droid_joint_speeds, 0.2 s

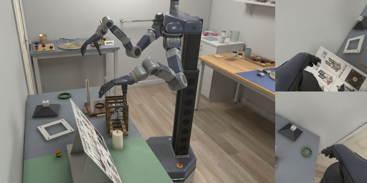R joints -36 68 7 66 -25 -100 20, 594 62 1164, 0 0 -100, 100 0 0, 96, tips 15 -12 123, 21 106 124, 4 106 125, -13 107 122, -28 104 102. L joints 84 60 -35 68 69 -71 -54, 461 663 1119, 35 23 -91, -94 12 -33, 96, tips 15 12 123, 21 -106 124, 4 -106 125, -13 -107 122, -28 -104 102. Torso joints 662. Base. Camera 467 1717 1647, -11 -90 -42, -99 11 2

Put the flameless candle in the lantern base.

[0.00, 0.01, 0.00, -0.01, 0.00, -0.01, 0.00, 0.00, 0.000, 0.000, 0.000, 0.000, 0.000, 0.000, 0.000, 0.000, 0.000, 0.000, 0.000, 0.000, 0.000, 0.000, 0.000, 0.18, 0.13, -0.34, -0.14, 0.11, 0.06, 0.04, 0.00, 0.000, 0.000, 0.000, 0.000, 0.000, 0.000, 0.000, 0.000, 0.000, 0.000, 0.000, 0.000, 0.000, 0.000, 0.000, -0.005, 0.000, 0.000, 0.00]
